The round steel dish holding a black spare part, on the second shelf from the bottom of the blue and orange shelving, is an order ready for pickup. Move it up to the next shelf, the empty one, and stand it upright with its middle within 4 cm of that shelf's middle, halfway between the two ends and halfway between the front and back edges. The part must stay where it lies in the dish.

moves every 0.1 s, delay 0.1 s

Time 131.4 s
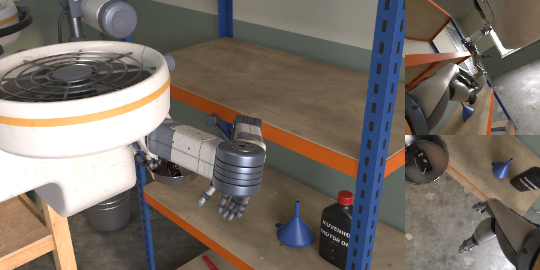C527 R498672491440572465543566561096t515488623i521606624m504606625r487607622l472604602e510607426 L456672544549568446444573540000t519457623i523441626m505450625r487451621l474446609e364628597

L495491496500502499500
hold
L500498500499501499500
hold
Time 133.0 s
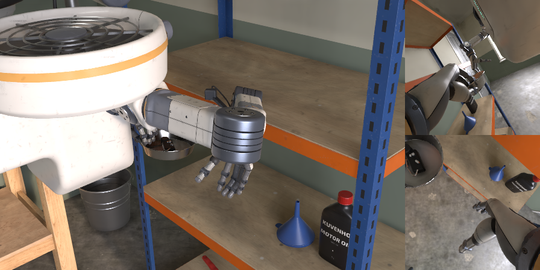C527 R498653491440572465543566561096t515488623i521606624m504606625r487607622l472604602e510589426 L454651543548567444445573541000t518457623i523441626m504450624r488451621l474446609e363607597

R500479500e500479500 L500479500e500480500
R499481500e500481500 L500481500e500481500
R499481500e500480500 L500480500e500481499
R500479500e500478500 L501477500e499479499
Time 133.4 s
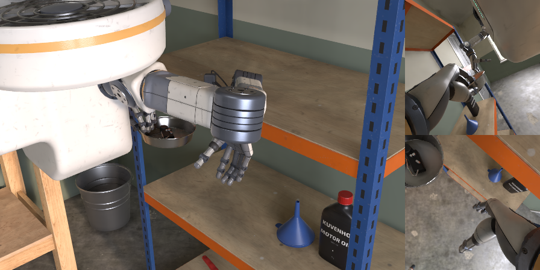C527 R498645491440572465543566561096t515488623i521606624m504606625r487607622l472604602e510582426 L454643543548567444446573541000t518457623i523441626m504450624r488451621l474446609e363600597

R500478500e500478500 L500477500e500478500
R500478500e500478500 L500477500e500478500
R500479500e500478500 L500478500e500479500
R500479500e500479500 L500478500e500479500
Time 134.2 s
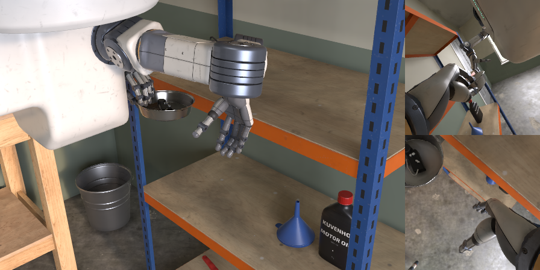C527 R498625491440572465543566562096t515488623i521606624m504606625r487607622l472604602e510561426 L454623543548568444445573541000t518457623i523441626m504451625r488451621l474447608e363579597

R500481500e500480500 L500479500e499481499
R500480500e500480500 L500480500e499481499
R500480500e500480500 L500480500e500480500
R500481500e500480500 L501480500e500481500
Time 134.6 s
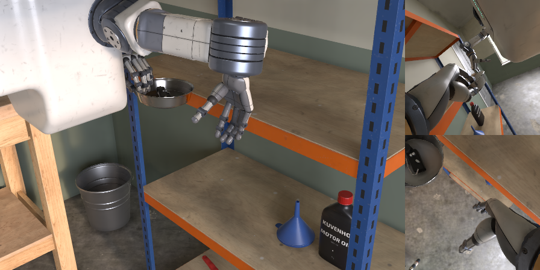C527 R498616491440572465543566562096t515488623i521606624m504606625r487607622l472604602e510552426 L454614543548567444446573541000t518457623i523441626m504451625r488451621l474447608e363571597

R500486500e500482500 L501484500e500484499
R500490500e500487500 L500489500e500489499
R500495500 L500494500
L500497500
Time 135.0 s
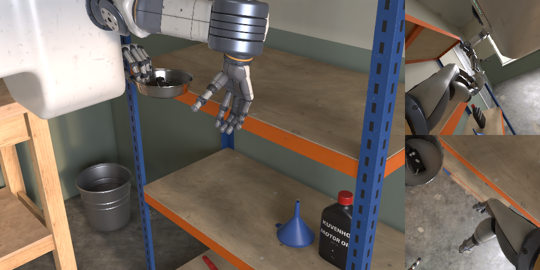C527 R498612491440572465543566561096t515488623i521606624m504606625r487607622l472604602e511547426 L455610543548567444446573541000t518457623i523441626m504451625r488451621l474447608e363566597

L500498500
hold
hold
L504499501500499499500
L509499503
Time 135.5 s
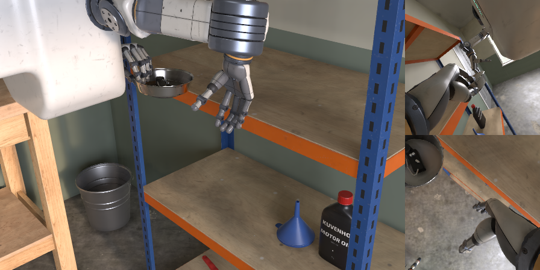C527 R498612491440572465543566561096t515488623i521606624m504606625r487607622l472604602e511547426 L455609543549567445445573541000t518457623i523441626m504451625r488451621l474447608e364566597

L517499506500497500500
L524499508500496500500i497521490
L533499511500495499500
L540499514500493499500
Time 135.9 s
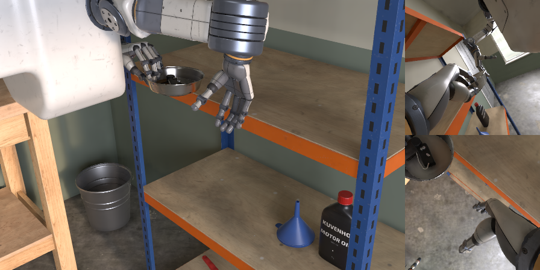C527 R498612491440572465543566561096t515488623i521606624m504606625r487607622l472604602e511547426 L465610547551568447443573538000t519460624i528445625m504452625r488451621l475446608e368573598

L543499515499493499500t490467482i492517492m501504497
L544499515499493499500
L545498515500492499500
L544499515501492499500
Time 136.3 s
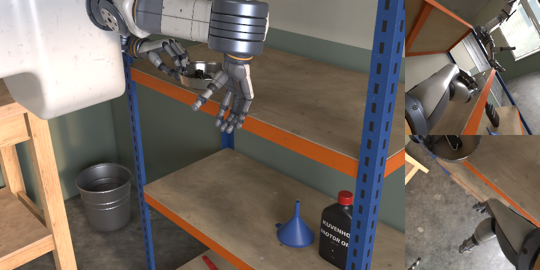C527 R498612491440572464543566561096t515488623i521606624m504606625r487607622l472604602e511547426 L485610554557567453439573531000t516458623i522442625m505450625r488452621l473447608e381581600

L545499515500492499500
L544499515500492499500
L544498515500492499500
L544498515500492499500
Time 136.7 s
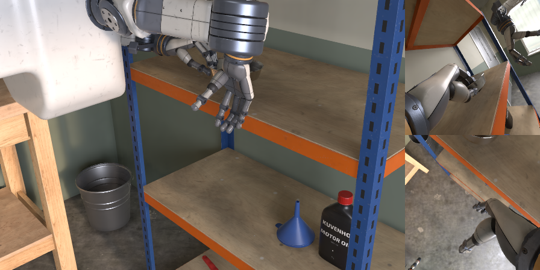C527 R498612491440572464543566561096t515488623i521606624m504606625r487607622l472604602e511547426 L504610562562567459436573524000t516458623i521442625m505450625r488452621l473447608e396585602

L544499515501493499500t492470483i498520490r500501500l503502499
L542500515501493499500
L538502514500493499500
L532505512500494499500t495471484i504519492m500508496l500501499
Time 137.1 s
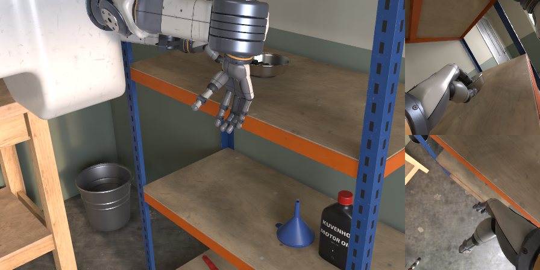C527 R498612491440572464543566561096t515488623i521606624m504606625r487607622l472604602e511547426 L521610568565567465434573519000t513458623i516442625m505448625r488452621l474447608e408586602

L524508509501495499500
L515511506501496499500m500509495l499501500
L507513504
L502514502
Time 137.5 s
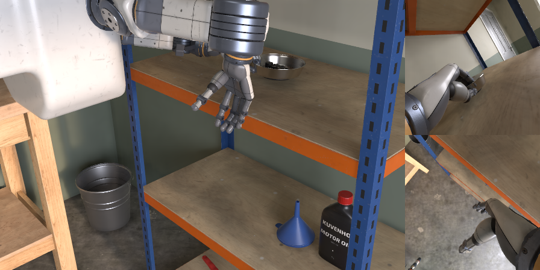C527 R498612491440572465543566562096t515488623i521606624m504606625r487607622l472604602e511547426 L531615572567568469433573515000t513458623i519441625m503449625r488451621l473445609e418590597

L500511500t496471484i501520491m502510494l499504499
L499508500
L499504500
L500502500t494470484m500506497l498505499
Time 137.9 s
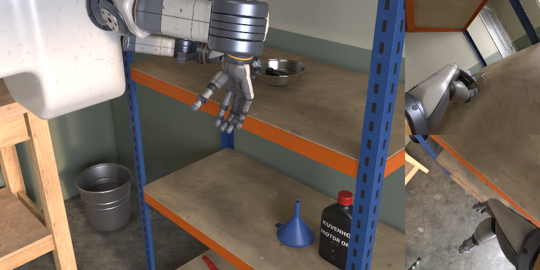C527 R498612491440572465543566561096t515488623i521606624m504606625r487607622l472604602e511547426 L531619572567567469433573515000t515459624i525443625m506449625r488451622l474445609e418593595

hold
hold
L500500499500500500500t498477490i496515494m500504498l500503499
L500499499t498491497i498504498m500501499r500501500l500501500
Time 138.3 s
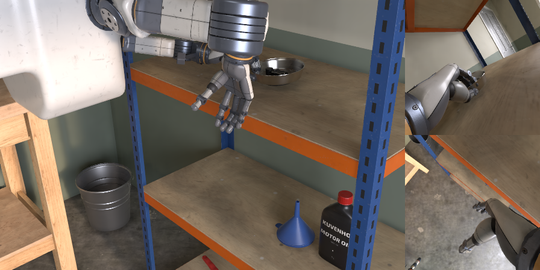C527 R498612491440572465543566561096t515488623i521606624m504606625r487607622l472604602e511547426 L531619572567568470433573515000t516459624i524443625m505449625r488451622l474446609e418593595

Lt500501500i501499500m500499500r500499500l499498500
L500499500t499503500i502497500m500497500r500496500l500499499
Lt499505500i502496500m501495500r500493501l499496500
Lt498512500i499490500m500487500r500484501l498486500
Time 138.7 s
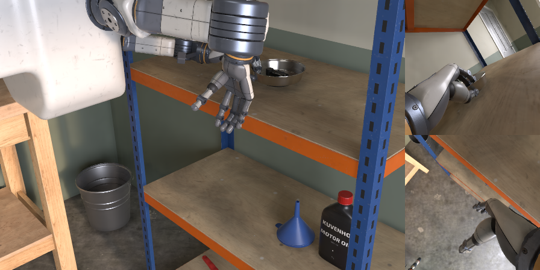C527 R498612491440572465543566561096t515488623i521606624m504606625r487607622l472604602e511547426 L531619572567567470433573515005t516462624i525439625m506446625r488447622l474443609e418592595

Lt499511500i499490500m499489500r500487500l498486500
Lt499507500i497494500l499492500
Lt500502500i497503500m499498500r500498499l500499500
hold
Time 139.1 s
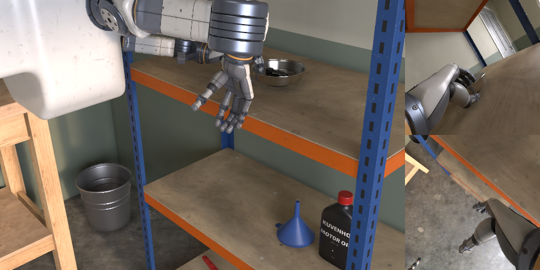C527 R498612491440572465543566561096t515488623i521606624m504606625r487607622l472604602e511547426 L531619572567567470434573515024t515472624i522431625m505435625r488434622l473431609e418593595

L499497500t500499500l500501500
L498493500
L495487500
L493483499
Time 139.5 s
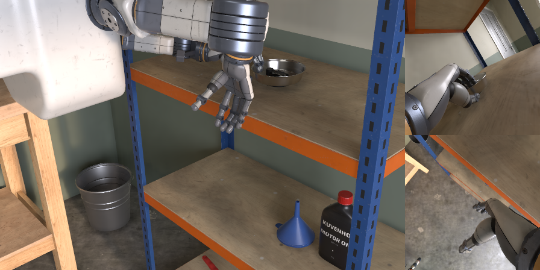C527 R498612491440572465543566561096t515488623i521606624m504606625r487607622l472604602e511547426 L530616572567567470434573515022t515472624i522434625m505435625r488434621l473432609e417591597

L493480499
L492479499t500501500i499499500m500499500r500499500l500499500
L490478497
L487479494t500505500i500495500m499495500r500495500l500495500
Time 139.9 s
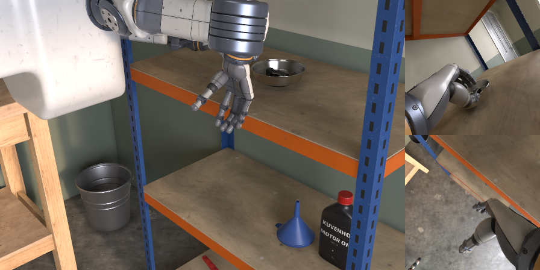C527 R498612491440572465543566561096t515488623i521606624m504606625r487607622l472604602e511547426 L526606571567567470433573515023t515472624i521434625m504434625r488433621l473431609e413584602

L481481488
L476483482t500506500i500495500m500494500r500495500l500495500
L473485479t500506500i500495500m500494500r500494500l500495500
L473486479t500505500i500495500m500495500r500495500l500495500
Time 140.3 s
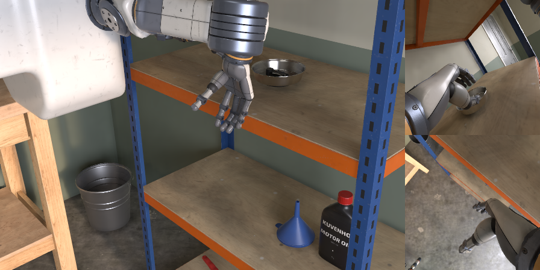C527 R498612491440572465543566561096t515488623i521606624m504606625r487607622l472604602e511547426 L518600565568567470434573515034t515478624i521428625m504428625r488428621l473425609e408579606

L479490483t500504500i500496500m500496500r500496500l500496500
L487494489
L494497496e498492503
L498499499e501493502
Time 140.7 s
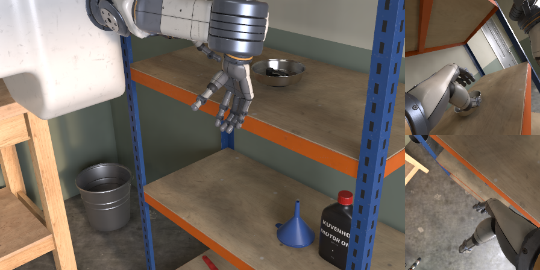C527 R498612491440572465543566561096t515488623i521606624m504606625r487607622l472604602e511547426 L510596559568567470433573514044t515482624i521424625m504423625r488423621l473421609e403575607

Le501498500
hold
hold
hold
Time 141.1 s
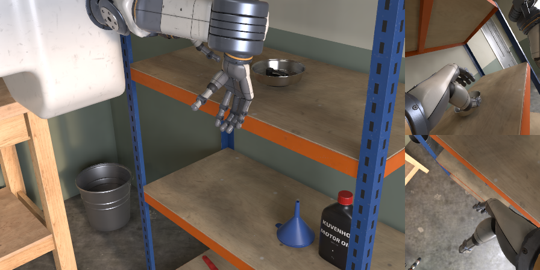C527 R498612491440572465543566561096t515488623i521606624m504606625r487607622l472604602e511547426 L510596558567567470433573515044t515482624i521424625m504423625r488423621l473421609e403574608

hold
hold
hold
hold
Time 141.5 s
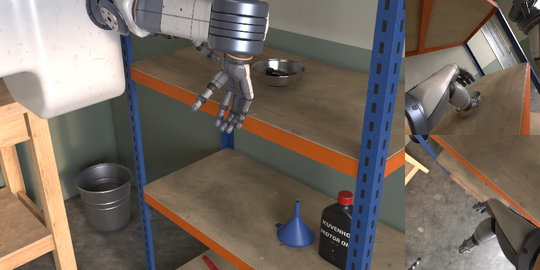C527 R498612491440572465543566561096t515488623i521606624m504606625r487607622l472604602e511547426 L510596558567567470434573515044t515482624i521424625m504423625r488423621l473421609e403574608

hold
hold
